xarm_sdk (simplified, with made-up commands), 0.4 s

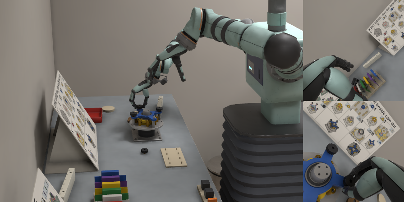R 470 -314 115, -1 0 -100, 100 -2 -1, 20, tips 13 24 104, 18 58 105, 4 55 105. L 436 239 404, 0 0 -100, -100 0 0, 81, tips 13 10 103, 18 -89 104, 3 -90 105. Base. Camera 646 1688 859, -11 -94 -34, -99 11 0
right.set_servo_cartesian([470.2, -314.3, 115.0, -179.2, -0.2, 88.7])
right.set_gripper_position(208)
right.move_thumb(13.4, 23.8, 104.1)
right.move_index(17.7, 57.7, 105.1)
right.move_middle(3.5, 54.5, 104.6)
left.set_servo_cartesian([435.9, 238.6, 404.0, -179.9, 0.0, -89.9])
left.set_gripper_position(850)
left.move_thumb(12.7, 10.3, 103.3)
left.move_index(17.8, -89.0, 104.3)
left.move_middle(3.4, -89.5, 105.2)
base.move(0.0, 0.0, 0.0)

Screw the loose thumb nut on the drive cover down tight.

right.set_servo_cartesian([471.5, -312.6, 115.4, -179.9, 0.0, 49.0])
right.set_gripper_position(47)
right.move_thumb(16.2, 43.2, 97.2)
right.move_index(16.5, 44.0, 101.3)
right.move_middle(3.5, 48.5, 102.6)
left.set_servo_cartesian([436.8, 239.4, 404.4, -179.8, 0.0, -89.9])
base.move(-0.1, 0.0, 0.0)
